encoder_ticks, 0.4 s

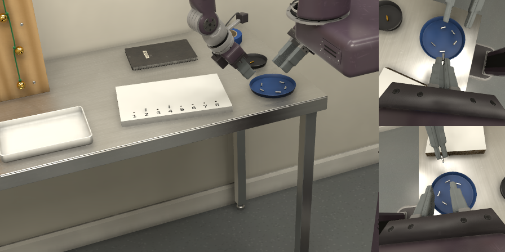R joints -20 54 49 69 102 47 11, 383 100 82, -2 75 -66, 100 2 -1, 34. L joints 24 66 13 102 74 35 -4, 390 202 77, 8 -57 -82, -99 -10 -3, 4. Torso joints 847. Camera -1006 836 855, 81 -27 -52, -34 -94 -6
1818,2663,2608,2832,3207,2582,2170,34,2325,2801,2191,3206,2894,2449,2008,4,847

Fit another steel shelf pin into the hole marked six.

1743,2601,2725,2852,3516,2563,2074,34,2284,2720,2198,3261,2903,2245,2019,5,847
